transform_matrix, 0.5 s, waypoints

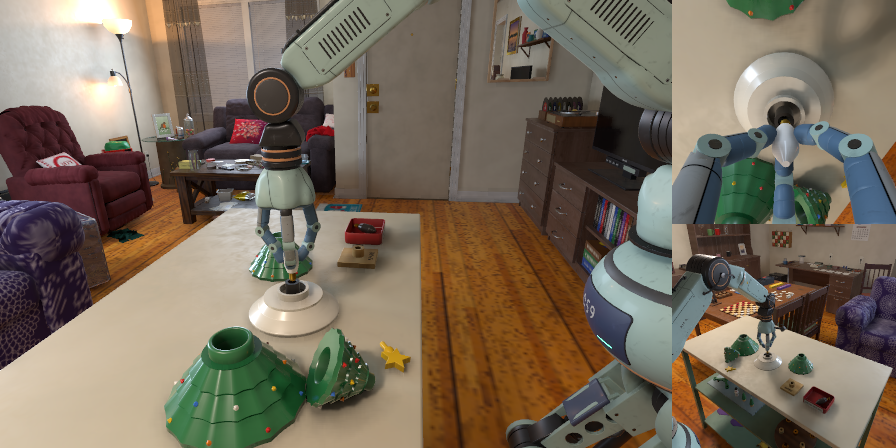R 559 52 905, 0 -1 -100, -97 24 0, 18, tips 0 -16 146, 16 10 146, -14 8 147. Base. Camera 385 638 1176, 15 -93 -34, -99 -15 -3
matrix: -0.240 -0.971 -0.004 0.559 -0.971 0.240 -0.010 0.052 0.011 0.002 -1.000 0.905; gripper: 0.018; thumb: 0.000 -0.016 0.146; index: 0.016 0.010 0.146; middle: -0.014 0.008 0.147
base: 0.000 0.000 0.000

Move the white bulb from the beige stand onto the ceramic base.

matrix: -0.240 -0.971 -0.004 0.559 -0.971 0.240 -0.010 0.053 0.011 0.002 -1.000 0.890; gripper: 0.003; thumb: 0.000 -0.004 0.141; index: 0.002 0.003 0.139; middle: 0.002 -0.003 0.137
base: 0.001 0.000 0.000
